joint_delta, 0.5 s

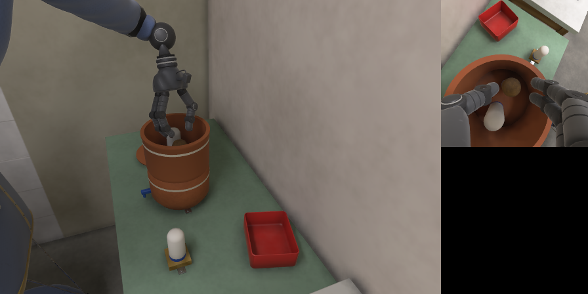R joints 150 -4 -130 98 -75 54 -40, 664 17 299, 1 -38 -92, -91 -39 15, 57, tips 0 -40 176, 15 39 178, -15 40 178. Torso joints 378. Base. Camera 477 -759 761, 32 76 -56, 92 -38 1

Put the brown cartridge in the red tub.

R498458479494483502706500t500500500i500500500m500500500 T499 B500500500
